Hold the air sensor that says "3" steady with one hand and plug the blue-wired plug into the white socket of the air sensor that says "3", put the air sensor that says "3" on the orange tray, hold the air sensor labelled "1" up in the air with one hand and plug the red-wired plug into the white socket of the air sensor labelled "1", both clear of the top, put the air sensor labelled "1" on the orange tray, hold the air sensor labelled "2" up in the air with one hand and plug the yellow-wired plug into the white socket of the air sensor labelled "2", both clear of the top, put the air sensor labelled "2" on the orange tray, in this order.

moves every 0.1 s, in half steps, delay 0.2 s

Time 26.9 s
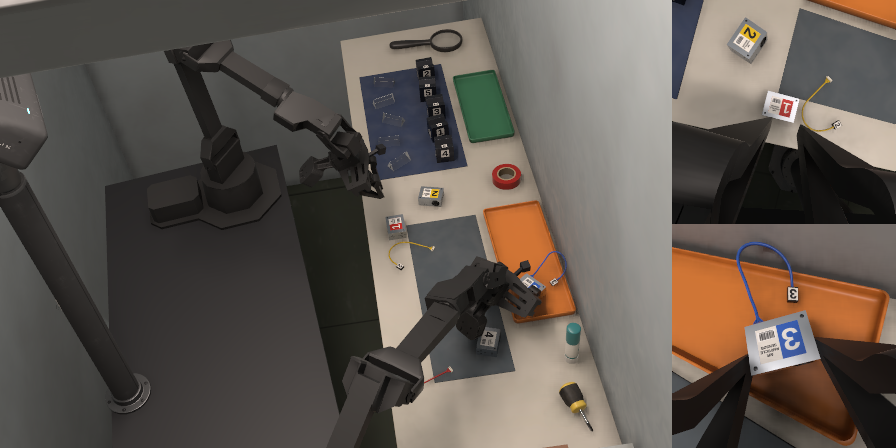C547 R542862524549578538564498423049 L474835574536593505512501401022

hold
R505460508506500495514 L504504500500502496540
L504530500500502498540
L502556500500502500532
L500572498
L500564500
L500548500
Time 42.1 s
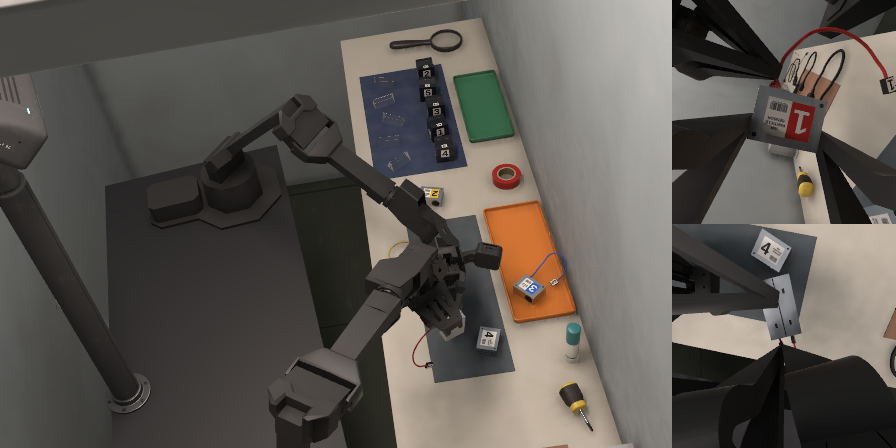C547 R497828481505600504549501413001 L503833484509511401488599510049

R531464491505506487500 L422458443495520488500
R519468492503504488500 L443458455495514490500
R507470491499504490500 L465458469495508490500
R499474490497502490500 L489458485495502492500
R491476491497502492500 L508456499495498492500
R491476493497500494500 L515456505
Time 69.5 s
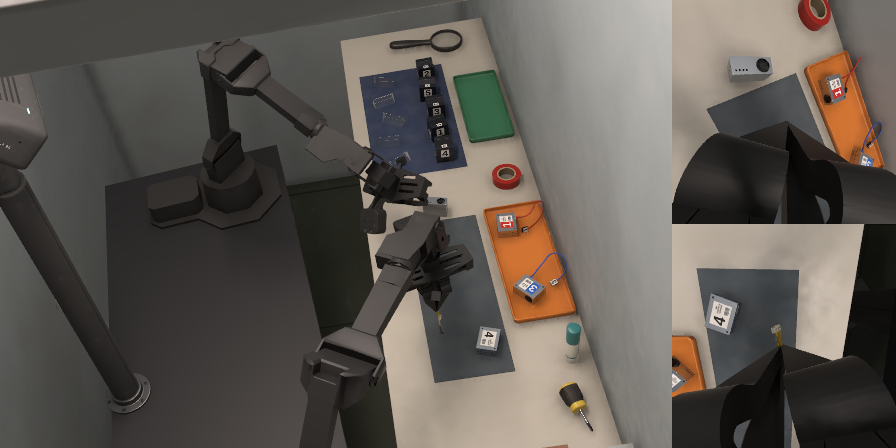C547 R498836498503599491405500467000 L498839567555581521576463446000

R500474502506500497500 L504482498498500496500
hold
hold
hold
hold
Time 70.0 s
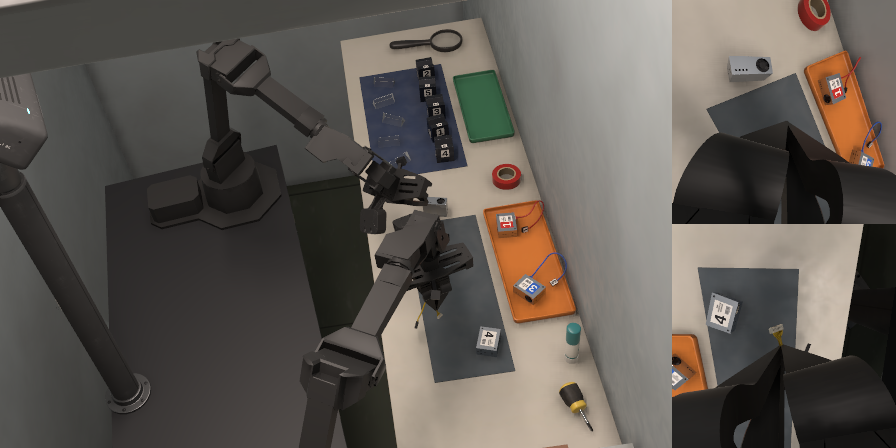C547 R498835498503600491405500467000 L498839567555581521576463446000

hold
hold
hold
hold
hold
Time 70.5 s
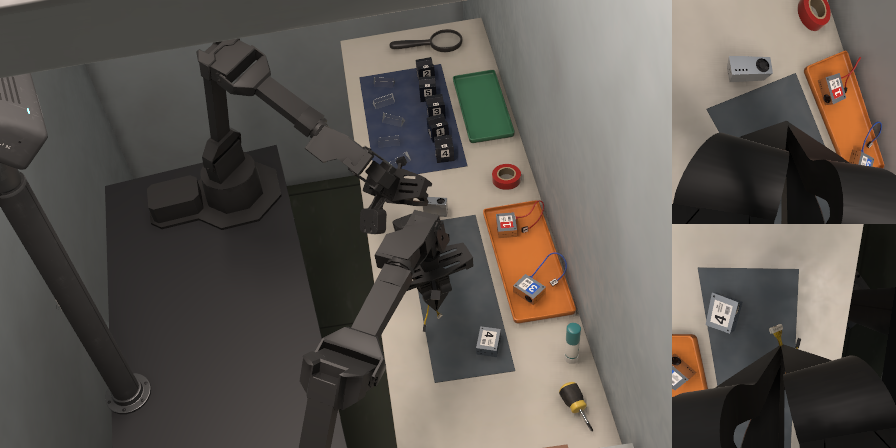C547 R498835498503600491405500467000 L498839567555581521576463446000

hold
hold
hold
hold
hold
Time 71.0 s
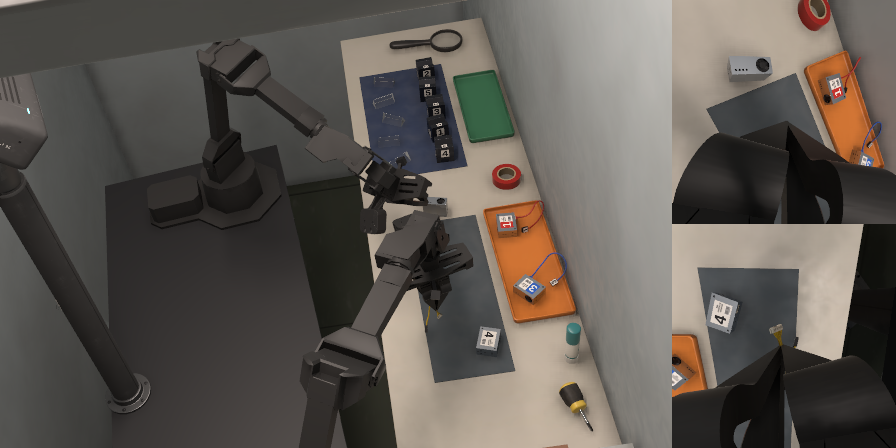C547 R498835498503600491405500467000 L498839567555581521576463446000

L507488507494492505540
L508494519490484517540
L510498543480472538540
L512502563466462560526
L511502573445460574500
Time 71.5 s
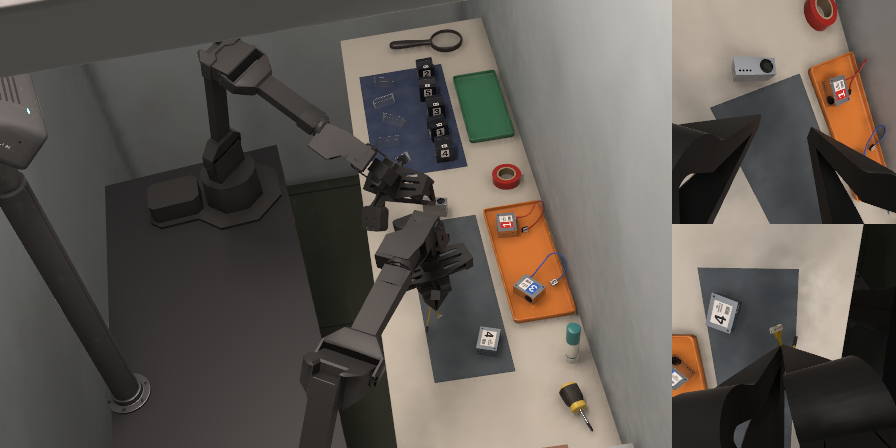C547 R498835498503600491405500467000 L498839569546586521582468452053

L511502575425462580500
L513498571407470575500
L517496567394476567500
L520494560388484551500
L522496556391488535500
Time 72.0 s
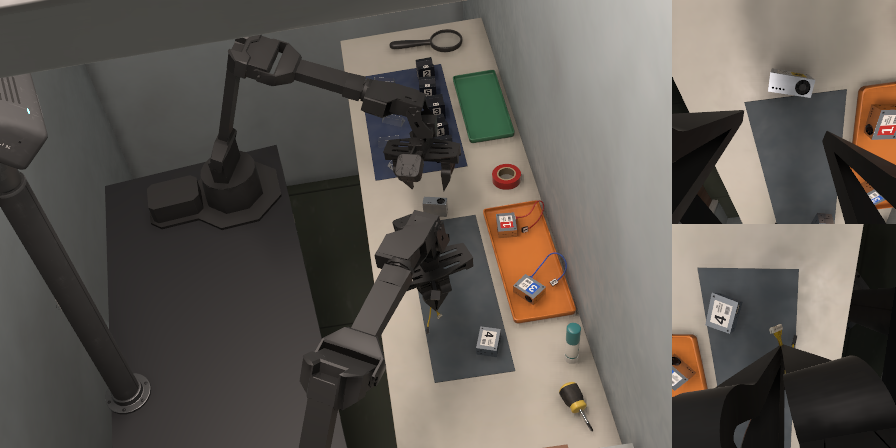C547 R498835498503600491405500467000 L499842583495598482598501478066

L519508546406490521500
L513522535427490511500
L512526521452492505500
L511522509
L506512503
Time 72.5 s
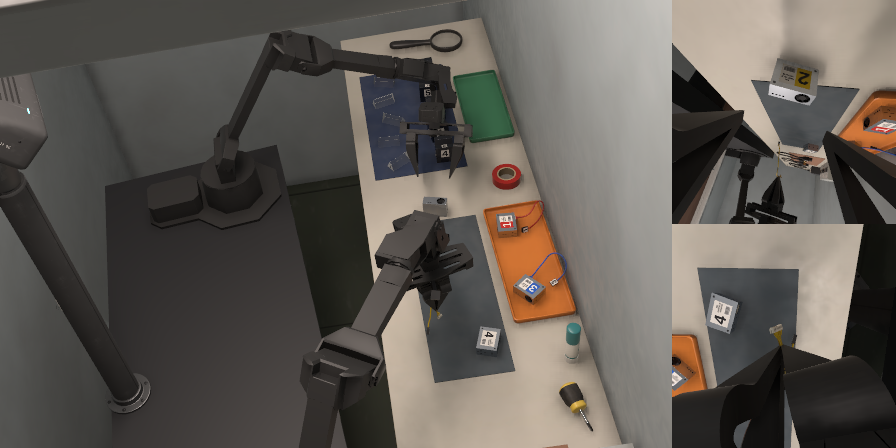C547 R498835498503600491405500467000 L501846591482570430598507481066

hold
L504496500
hold
L504494498
L501498494
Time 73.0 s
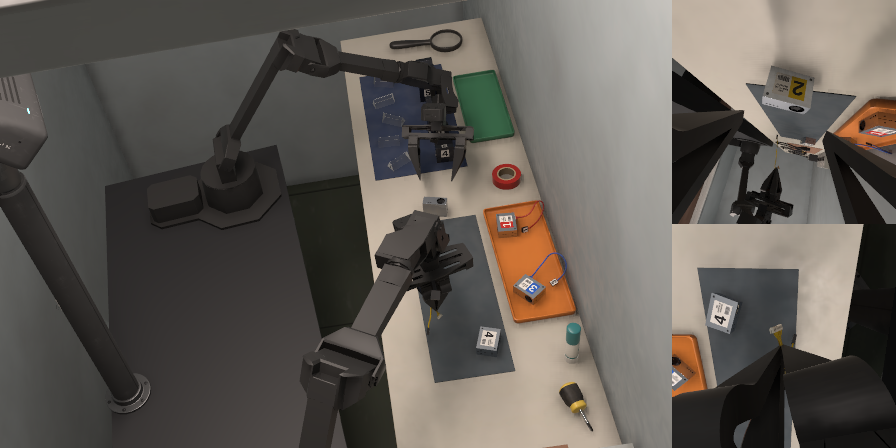C547 R498835498503600491405500467000 L501849592482566427598507482066

L501506488500502498500
L498522478
L495538466500504498500
L494542462
L494538462
L497528470498502498500
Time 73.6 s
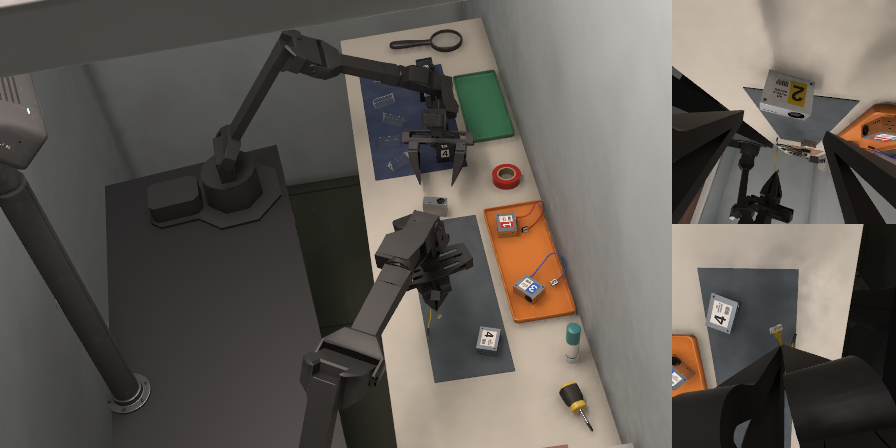C547 R498835498503600491405500467000 L501853589481566428598507480066

L498518478
L501508486
hold
hold
hold
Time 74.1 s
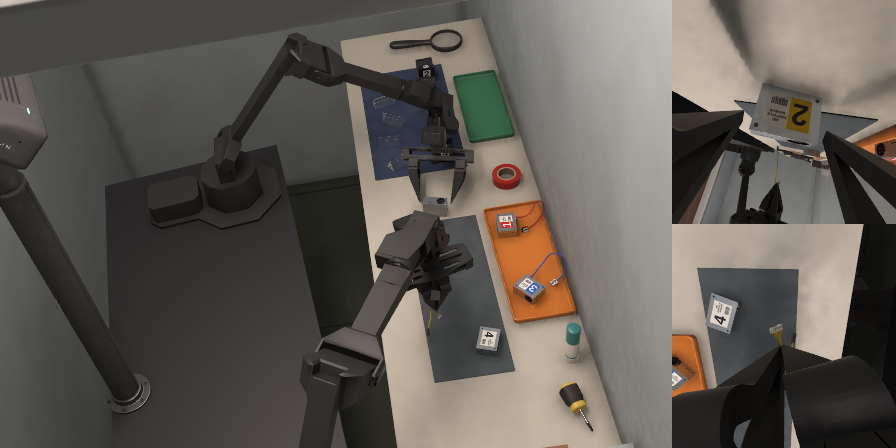C547 R498835498503600491405500467000 L500859585480566428598507479066

L502494496500500498460
L502494496500500498460
L502494496500500498460
L502494496500500498490
L502494496500500498490
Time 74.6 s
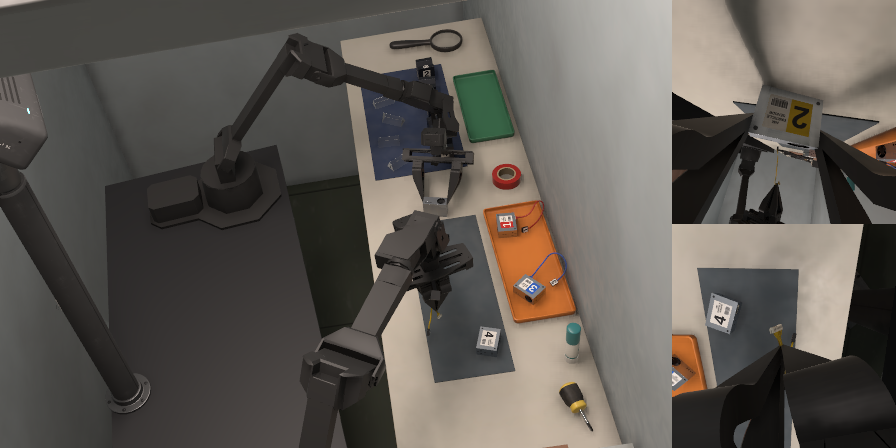C547 R498835498503600491405500467000 L500859584480566428598507479049

L502494496500500498490
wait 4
L508460499499500494500
R502472502 L512424497503500490500
R502456502510500495500 L509382487511504489500
R502436500514502495500 L509346469523508484500
R504422496515508492500 L501344430548514477500
R505410491517520492500 L492366392571520469500
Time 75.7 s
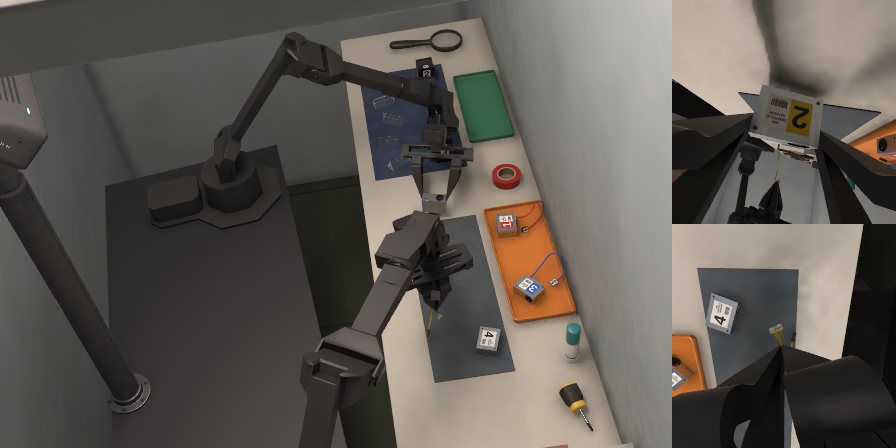C547 R498835498503600491405500467000 L499851583479569431597509479049

R511408485517536492500 L484394359586522455500
R514414479517550492500 L484414337589522441500
R519424472516562494500 L483424327579522428500
R521430470514572495500 L483430323568522419500
R523440468512578497500 L481446323556524414500
